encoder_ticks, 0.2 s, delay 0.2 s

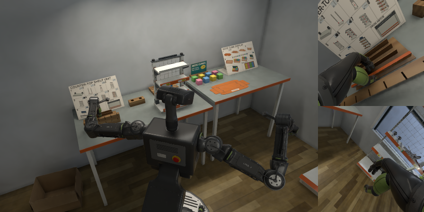R joints 143 113 -97 114 68 -99 21, 289 -580 938, 7 -5 -100, 86 -50 8, 42, tips 15 18 124, 24 75 125, 6 75 125, -10 40 66, -21 39 59. L joints 119 104 -106 75 71 -69 19, 311 740 809, -4 -7 -100, -69 -72 8, 17, tips 15 -31 125, 24 -63 125, 7 -63 126, -10 -40 66, -21 -39 60. Torso joints 240. Base. Camera -837 -321 1798, 77 35 -53, 37 -93 -7
3669,3337,949,3349,2817,923,2291,42,15,18,124,24,75,125,6,75,125,-10,40,66,-21,39,59,3398,3226,841,2898,2860,1267,2263,17,15,-31,125,24,-63,125,7,-63,126,-10,-40,66,-21,-39,60,240,0,0,2048

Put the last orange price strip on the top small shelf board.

3669,3337,949,3349,2817,923,2291,42,15,18,124,24,75,125,6,76,125,-10,40,66,-21,40,59,3397,3224,840,2900,2859,1267,2268,16,15,-31,125,24,-62,125,7,-63,126,-10,-40,65,-21,-39,59,240,0,0,2048
